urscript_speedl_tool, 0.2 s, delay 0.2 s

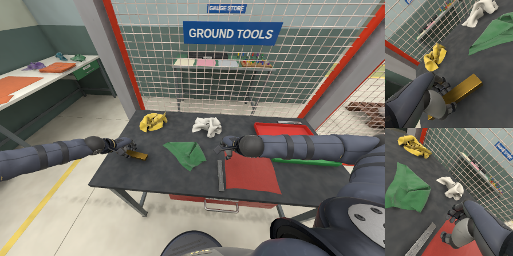R 158 521 347, 0 100 0, -14 0 99, 30, tips 15 24 124, 21 69 125, 4 69 125, -13 70 122, -28 72 109. L -333 589 394, 0 100 0, -29 0 -96, 26, tips 16 -27 124, 21 -68 126, 4 -68 126, -12 -68 121, -28 -63 109. Base. Head -15 45. Camera 1478, 0 71 71, 100 0 0

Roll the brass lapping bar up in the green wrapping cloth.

speedl(in_tool([0.000, 0.000, 0.000, 0.00, 0.00, 0.00]), a=5) # right
rq_move(175) # right
set_thumb([0.000, 0.000, 0.000]) # right
set_index([0.000, 0.000, 0.000]) # right
set_middle([0.000, 0.000, 0.000]) # right
set_ring([0.000, 0.000, 0.000]) # right
set_little([0.000, 0.000, 0.000]) # right
speedl(in_tool([-0.039, 0.012, 0.040, 0.00, 0.01, -0.03]), a=5) # left
rq_move(225) # left
set_thumb([0.000, 0.000, 0.000]) # left
set_index([0.000, 0.000, 0.000]) # left
set_middle([0.000, 0.000, 0.000]) # left
set_ring([0.000, 0.000, 0.000]) # left
set_little([0.000, 0.000, 0.000]) # left
set_base([0.000, 0.000, 0.00])
set_head([0.00, 0.00])
